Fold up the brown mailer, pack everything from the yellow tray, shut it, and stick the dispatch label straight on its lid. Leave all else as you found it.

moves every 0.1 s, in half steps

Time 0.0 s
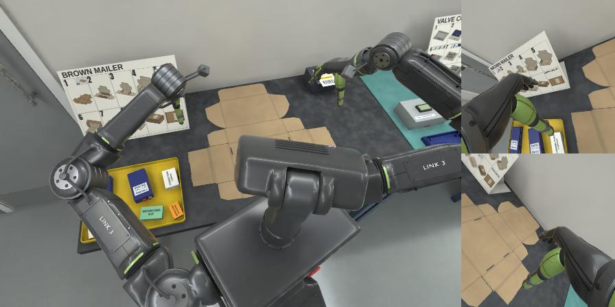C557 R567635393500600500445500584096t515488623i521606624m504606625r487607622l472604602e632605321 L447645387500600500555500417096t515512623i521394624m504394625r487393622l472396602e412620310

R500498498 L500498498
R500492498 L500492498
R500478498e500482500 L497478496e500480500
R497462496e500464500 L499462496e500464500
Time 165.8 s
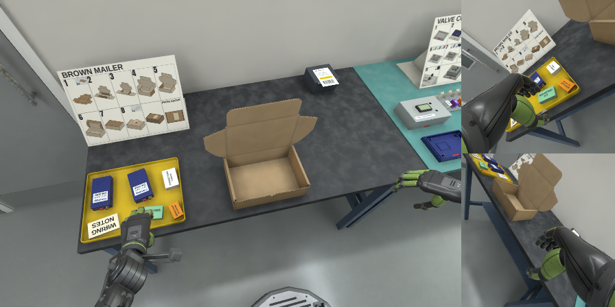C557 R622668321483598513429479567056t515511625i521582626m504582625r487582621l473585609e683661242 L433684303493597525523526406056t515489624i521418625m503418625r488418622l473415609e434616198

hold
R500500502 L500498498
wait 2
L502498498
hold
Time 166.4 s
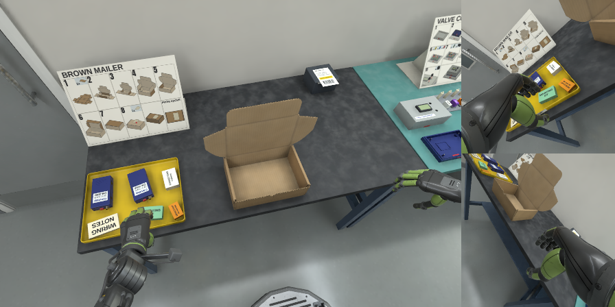C557 R622669321483598513429479567056t515511625i521582626m504582625r487582621l473585609e683661243 L433684303493597525523526406056t515489624i521418625m503418625r488418622l473415609e434616198

hold
Lt500502501i501496501m501498501r500501500
Lt500510501i501488501m501492501r500515495l501507500
Lt500517500i502483500m502484501r501535478l503527494
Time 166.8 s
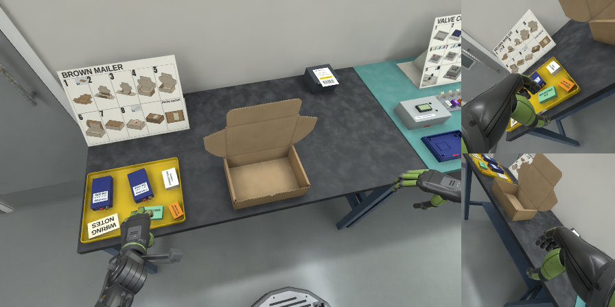C557 R622669321483598513429479567056t515511625i521582626m504582625r487582621l473585609e684661243 L433684303493597525523526406070t515495625i522409627m504413626r488429618l473421609e434616198

Lt500519498i502485498m502480499r502537458l507545472
Lt500513498i502489498m502484499r502523453l505535456
Li501493498l502514461
Ll500501482
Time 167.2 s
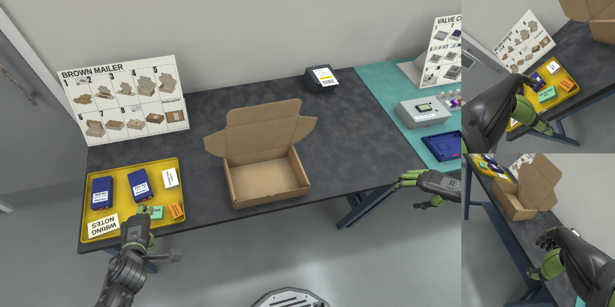C557 R622669321483598513429479567056t515511625i521582626m504582625r487582621l473585609e684661243 L433684303493597525523526406096t515512623i524395625m507394626r490460568l478462564e434616198

Lr500500497
Ll501500498
Lr500500499 B504506500
B511516500
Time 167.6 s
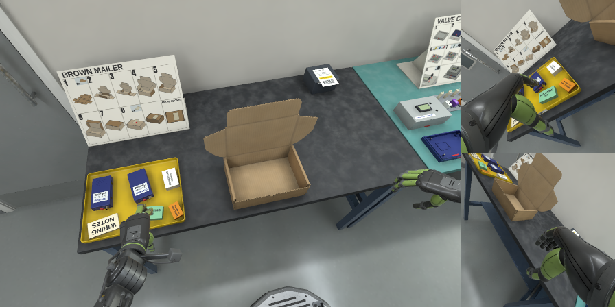C557 R622669321482598513429478567056t515511625i521582626m504582625r487582621l473585609e683661243 L432683303492597525522526406096t515512623i523398625m507394626r490460566l479462561e433616198

Ll500500499 B519527499
B525537499
Ll500499499 B530545499
B534551499
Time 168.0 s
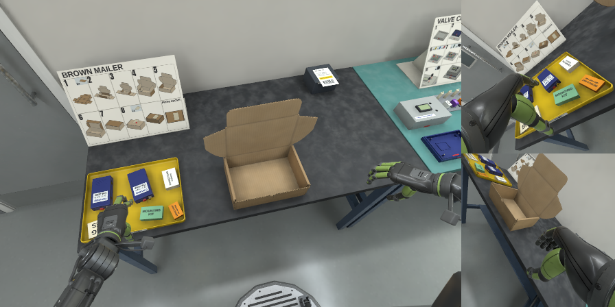C557 R602668329483598513429478568056t515511625i521582626m504582625r487582621l473585609e666661249 L413684311493597525522526406096t515512623i523398625m507394626r490460566l479461560e416616205

B535552499
L502496500l500500499 B535552499
B532548499
B529542499
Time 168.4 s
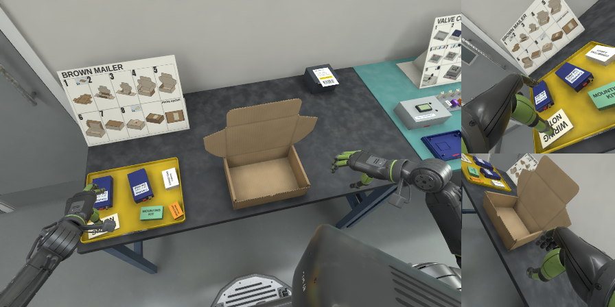C557 R580668337483598513430479568056t515511625i521582626m504582625r487582621l473585609e641661258 L391684320493597525522525406096t515512623i523398625m507394626r490460566l478461560e392615214

B523534499
B517525499
B509514499
hold
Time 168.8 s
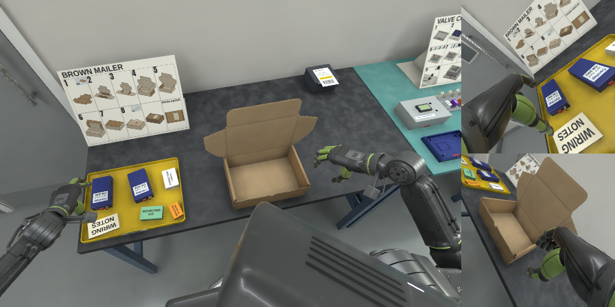C557 R567669342483598513430479568056t515511625i521582626m504582625r487582621l473585609e629661262 L378684326493597525522525406096t515512623i523398625m507394626r490460566l478461559e379615220

hold
hold
hold
hold
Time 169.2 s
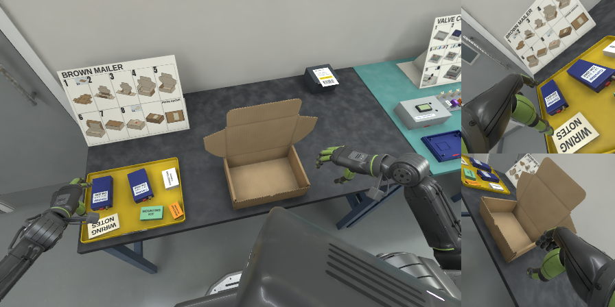C557 R569669342483598513430478568056t515511625i521582626m504582625r487582621l473585609e629661263 L379683325493597525522526406096t515512623i523398625m507394626r490460566l478461559e379615220

hold
hold
hold
hold
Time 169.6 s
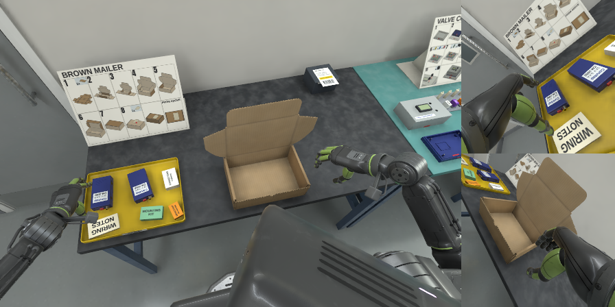C557 R568668342483598513430479568056t515511625i521582626m504582625r487582621l473585609e629661263 L379684325493597525522526406096t515512623i523398625m507394626r490460566l478461559e379616220

Lt505497501i500494498
Lt534477501i501483493m500491499r500500505l501500501
Lt557447489i502475487m499481495r499490535l500501513
Lt551421469i502471480m498468487r494448553l493478540
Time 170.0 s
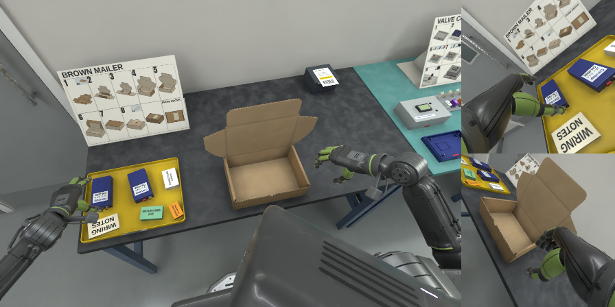C557 R568669342483598513430479568056t515511625i521582626m504582625r487582621l473585609e629661263 L379684325493597525522526406083t564476619i525377616m506379622r489458591l479463569e379616220

Lt513414454i502474478m498465480r493404529l482437537
Lt485437463i501485486m499480487r494414498l481422511
Lt479467480i501493492m499490492l487441485
Lt491491496i501500499m500498498r500488491l496476485
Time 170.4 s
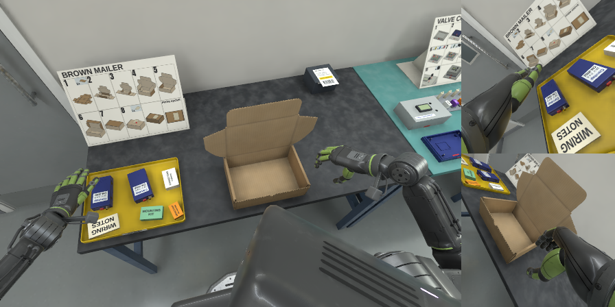C557 R568669342483598513430479568056t515511625i521582626m504582625r487582621l473585609e629661263 L379684325493597525522526406030t561399576i526359600m504350606r482363605l459381590e379615220

Lt494502505i502505505m500525515r501507505l499495495
Lt492511513i502515512m500581515r503554517l503523514
Lt484516515i502523516m501604474r506594490l513566510
Lt478516511m501574445r506583449l518579475
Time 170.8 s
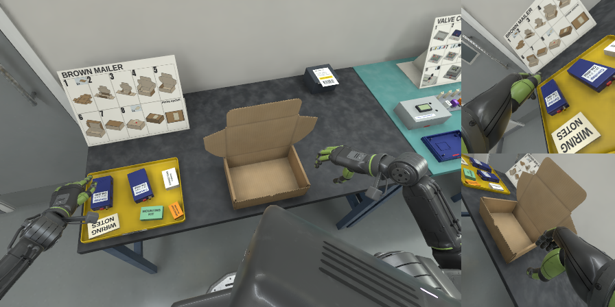C557 R568669342483598513430479568056t515511625i521582626m504582625r487582621l473585609e629661263 L379684325493597525522526406000t547412592i528383619m505451602r489443609l469430603e379615220

Lt482511505i501510505m501527452r503542444l512552452
Lt490505502i501503501r501507469l507515460
Lt498502500i500501500m500500493r501500492l503500487
Lt500503500i500498499m500499494r500499494l501499495
